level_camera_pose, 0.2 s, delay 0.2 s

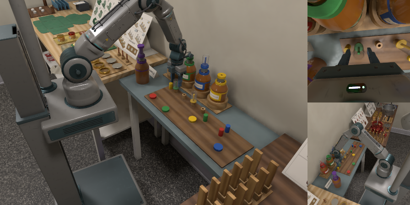R 112 741 1137, 0 100 0, 56 0 -83, 52. Base. Camera 816, -1 61 79, 100 2 0
R528685534500600500556500417052 B500500500

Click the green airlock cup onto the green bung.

R528685534500600500556500417012
